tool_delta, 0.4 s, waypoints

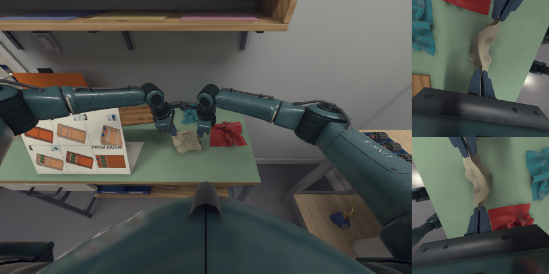R -23 443 419, -16 98 13, 2 -13 99, 2. L -142 443 428, 16 98 13, -2 14 -99, 5. Base. Head 0 48. Camera 575, 0 74 67, 100 0 0

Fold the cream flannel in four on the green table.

R498468512494500499498 L499531512506500501502 B500500500
